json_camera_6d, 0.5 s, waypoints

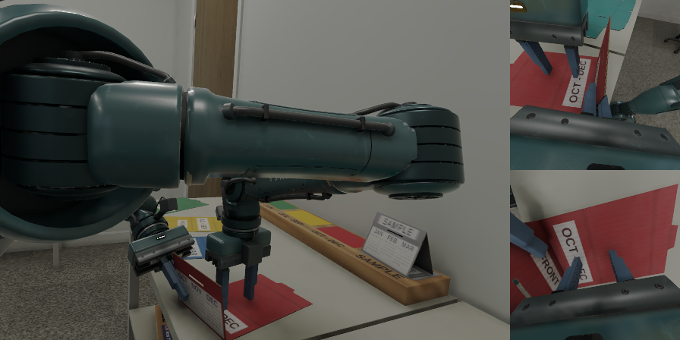R -34 227 622, -7 98 16, 76 -5 65, 50. L -121 212 606, 57 65 -49, -76 20 -62, 1. Base. Camera 340, 7 -99 -15
{"right": {"position": [-0.034, 0.227, 0.622], "rotation": [-0.649, -0.166, 0.742, 0.757, -0.049, 0.651], "gripper": 0.050}, "left": {"position": [-0.121, 0.212, 0.606], "rotation": [0.304, -0.728, -0.614, -0.760, 0.203, -0.617], "gripper": 0.001}, "base": [0.000, 0.000, 0.000]}

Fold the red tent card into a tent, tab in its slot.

{"right": {"position": [-0.003, 0.223, 0.644], "rotation": [-0.537, -0.172, 0.826, 0.841, -0.027, 0.541], "gripper": 0.050}, "left": {"position": [-0.109, 0.210, 0.627], "rotation": [0.357, -0.738, -0.573, -0.838, 0.018, -0.545], "gripper": 0.000}, "base": [0.000, 0.000, 0.000]}
